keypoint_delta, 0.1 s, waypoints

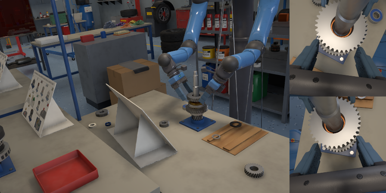R 171 538 1304, 46 82 -33, -59 0 -81, 74. L 252 538 1245, -46 83 32, 57 0 82, 75. Base. Camera 695, -4 37 93, 99 11 0

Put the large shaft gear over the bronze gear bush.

R510512492502495494509496503 L491512507492495499498496513 B499500500
